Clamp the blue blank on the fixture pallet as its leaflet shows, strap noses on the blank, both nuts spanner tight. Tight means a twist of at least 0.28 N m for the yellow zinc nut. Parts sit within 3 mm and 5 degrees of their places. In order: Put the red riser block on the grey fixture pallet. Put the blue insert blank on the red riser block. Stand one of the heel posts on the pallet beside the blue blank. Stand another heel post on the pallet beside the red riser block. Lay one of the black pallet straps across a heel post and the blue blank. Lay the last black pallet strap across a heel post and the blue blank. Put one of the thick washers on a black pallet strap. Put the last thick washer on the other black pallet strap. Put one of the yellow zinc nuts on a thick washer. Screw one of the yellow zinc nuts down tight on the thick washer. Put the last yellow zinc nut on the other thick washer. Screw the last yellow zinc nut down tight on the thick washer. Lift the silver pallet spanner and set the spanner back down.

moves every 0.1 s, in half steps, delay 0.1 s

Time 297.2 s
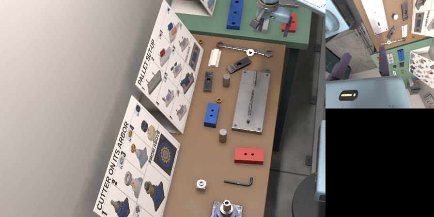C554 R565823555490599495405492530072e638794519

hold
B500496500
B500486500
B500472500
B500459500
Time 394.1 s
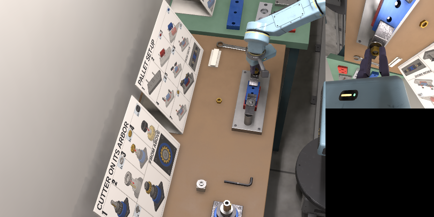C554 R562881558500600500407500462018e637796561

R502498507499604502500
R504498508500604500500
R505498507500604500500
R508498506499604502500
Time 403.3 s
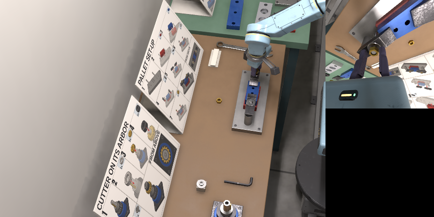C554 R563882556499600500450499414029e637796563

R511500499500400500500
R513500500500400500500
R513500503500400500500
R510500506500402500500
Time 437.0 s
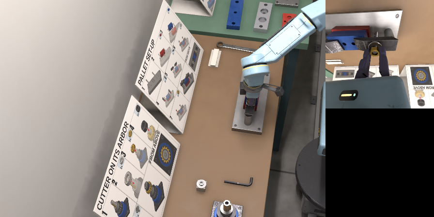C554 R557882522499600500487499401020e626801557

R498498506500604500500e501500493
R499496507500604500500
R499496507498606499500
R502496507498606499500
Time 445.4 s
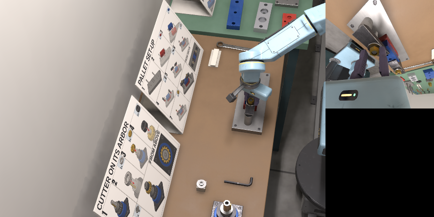C554 R555882526499600500412499548029e628800551

R497500487501394498500
R500500487501394498500
R503500487500390500500
R505500488500392500500
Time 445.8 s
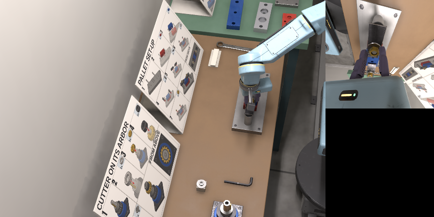C554 R555882524499600500405499470029e626801553

R507500488501390498500
R509502492501392498500e497502519
R512500495500392500500e500500521
R513500497500394500500
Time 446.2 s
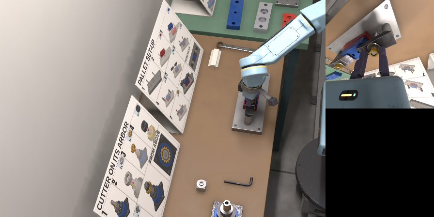C554 R556882522500600500459500409029e625801556

R513500497500396500500
R513500500500396500500
R512500505501398498500
R510500506501396498500
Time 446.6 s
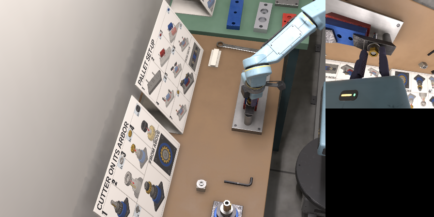C554 R559882522499600500537500407029e626801559

R509502508500396500500
R508500509500396500500e499502526
R505500509500396500500e497504529
R503502513500396500500e495504527
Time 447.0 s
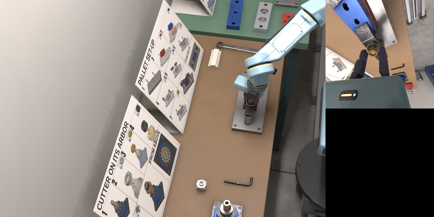C554 R561882523499600500592500462029e626801564

R503500513500398500500
R498500512501398498500
R495500509501402498500
R492500506500420500500
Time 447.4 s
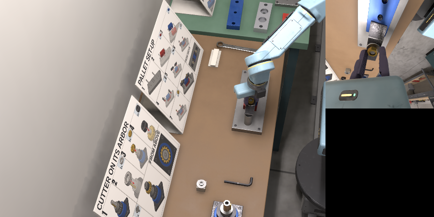C554 R561882526499600500592500538029e624802570

R492500501500452500471
R495500496500502500500
R500502494500546500500
R501500493500580500500
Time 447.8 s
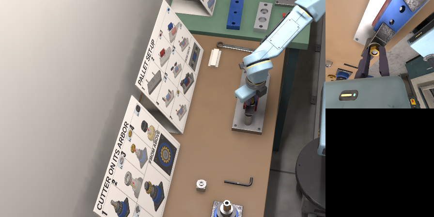C554 R560882526499600500583501556021e622803572

R501500493499598502500
R501500493499604502500
R500500494500604500500
R498500493500604500500
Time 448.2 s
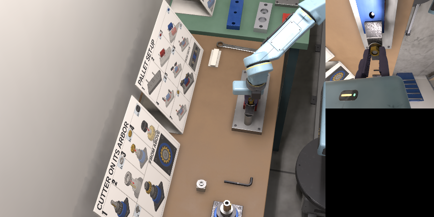C554 R560882524500600500599500486021e624801567

R497500495500604500500
R497500497500604500500e502498486
R496500499502602501500
R496500499500604500500
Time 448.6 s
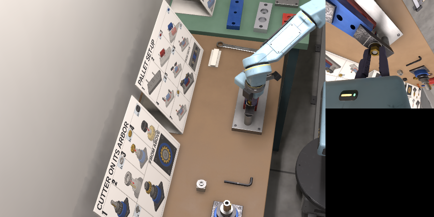C554 R559882523499600499559500420021e625801562

R496498502500604500500
R496498502500604500500
R497498503500604500500
R496498505501604498500
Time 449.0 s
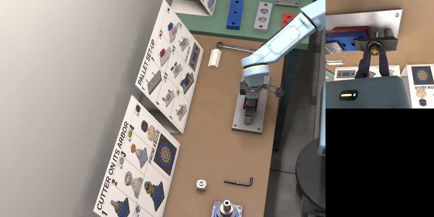C554 R557882522498600500484499401020e625801558

R498498506498604499500
R496498507498604499500
R496498507500604500500
R498498509500604500500
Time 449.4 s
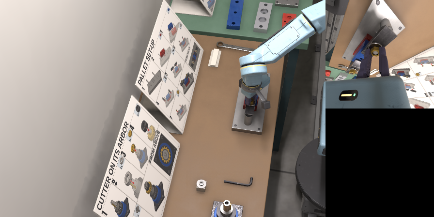C554 R556882523499600500419499442018e626800554

R501498508500604500500
R502498510500604500500
R504498508499604502500
R505498509499604502500
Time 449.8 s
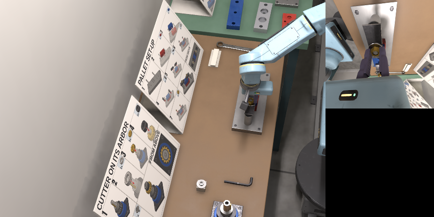C554 R555882525499600500401499517018e627800551

R506498508499604502500e510496498
R509498508500606500500
R510498506500602500500
R509498505499584502500
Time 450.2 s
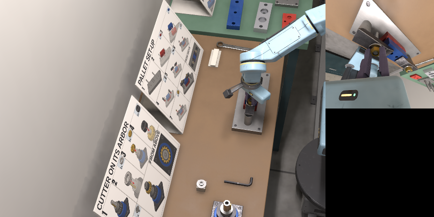C554 R556882527499600500443500582018e628800550

R507498504499562502500
R506498502500534500500
hold
hold
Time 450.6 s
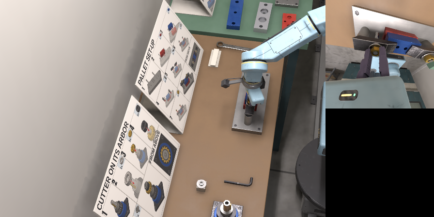C554 R557883527499600500479500598018e630799548

R499498504501476498515
R496498507501448498511
R492498504500422500500
R490500497500404500500
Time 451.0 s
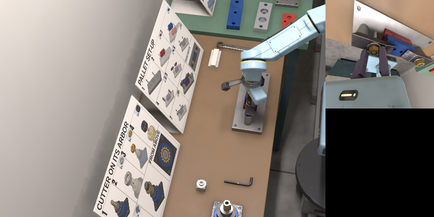C554 R556882528499600500454500589029e629799549

R492500491501398498500
R493500489501398498500
R495500488500394500500
R497502487500394500500
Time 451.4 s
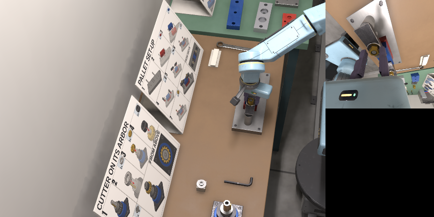C554 R555882526499600500405499531029e627800551

R500500487501390498500
R502500488501390498500
R505500488500390500500e493502518
R509500489500392500500e495502519
